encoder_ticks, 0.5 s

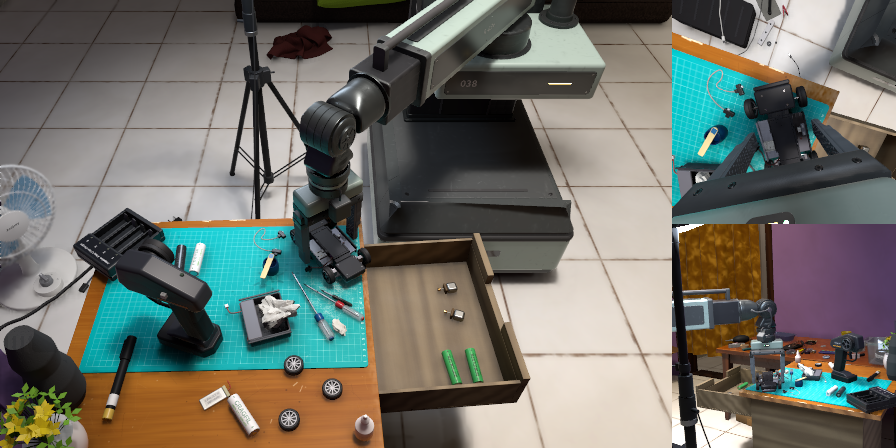R joints 38 69 0 -90 108, 515 -363 438, 0 0 -100, -56 83 0, 92. Torso joints 194. Camera 1148 -354 1176, -68 0 -74, 0 100 0
2480,69,2047,1026,3279,92,194

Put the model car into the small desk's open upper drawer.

2480,69,2047,1026,3279,67,193
